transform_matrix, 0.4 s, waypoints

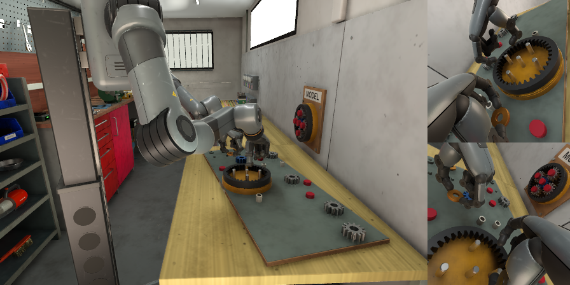R 451 -127 938, 0 0 -100, 83 56 0, 28, tips 17 16 108, 27 77 109, 6 44 75, -13 40 67. L 437 27 926, 0 0 -100, -58 82 0, 13, tips 17 -25 108, 26 -66 109, 6 -44 67, -13 -41 59. Base. Camera -19 -846 1278, 38 88 -29, 92 -40 -2
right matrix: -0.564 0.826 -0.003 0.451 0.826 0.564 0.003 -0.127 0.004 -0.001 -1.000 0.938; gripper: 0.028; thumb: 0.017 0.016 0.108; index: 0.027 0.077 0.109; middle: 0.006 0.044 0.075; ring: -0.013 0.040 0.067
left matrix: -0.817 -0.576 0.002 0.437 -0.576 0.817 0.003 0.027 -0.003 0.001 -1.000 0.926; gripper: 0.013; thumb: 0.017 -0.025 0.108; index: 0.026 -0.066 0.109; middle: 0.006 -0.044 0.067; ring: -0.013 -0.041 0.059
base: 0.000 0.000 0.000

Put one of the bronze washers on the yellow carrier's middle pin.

right matrix: -0.459 0.888 -0.004 0.402 0.888 0.459 -0.004 -0.214 -0.002 -0.005 -1.000 0.938; thumb: 0.017 0.017 0.108; index: 0.026 0.077 0.109; ring: -0.013 0.040 0.066
left matrix: -0.885 -0.465 -0.002 0.424 -0.465 0.885 -0.004 -0.077 0.003 -0.002 -1.000 0.936; gripper: 0.000; thumb: 0.018 -0.028 0.107; index: 0.026 -0.060 0.107; ring: -0.013 -0.042 0.059
base: 0.000 0.000 0.001
